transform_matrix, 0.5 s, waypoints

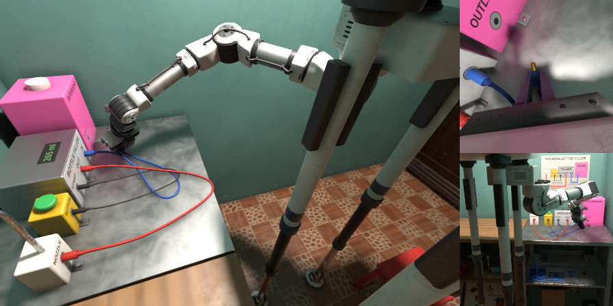R 531 628 20, 36 31 -88, 65 -76 0, 16. Base. Camera -179 468 550, 71 -26 -65, -32 -95 4
matrix: 0.671 0.645 0.365 0.531 0.568 -0.764 0.306 0.628 0.476 0.002 -0.880 0.020; gripper: 0.016
base: 0.000 0.000 0.000

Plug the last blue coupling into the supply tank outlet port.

matrix: 0.463 0.856 0.228 0.544 0.764 -0.516 0.387 0.631 0.450 -0.005 -0.893 0.049; gripper: 0.000
